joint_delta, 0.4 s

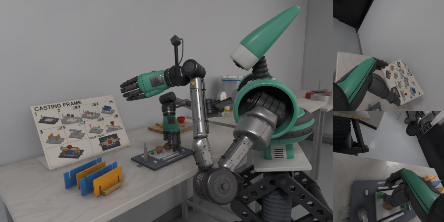R joints 71 26 -60 101 89 -92 -48, 416 2 61, 7 -14 -99, -44 88 -16, 22, tips 15 29 124, 24 66 125, 7 66 125, -10 40 66, -21 39 59. L joints 39 42 17 141 49 -93 109, 465 253 373, 68 -70 -23, -69 -71 14, 96, tips 15 12 123, 21 -106 124, 4 -106 125, -13 -107 122, -28 -104 102. Torso joints 226. Base. Camera 114 1027 455, 31 -93 -21, -95 -30 -4

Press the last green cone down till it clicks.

R507480483482497482466500t500500500i500500500m500500500r500500500l500500500 B500500500
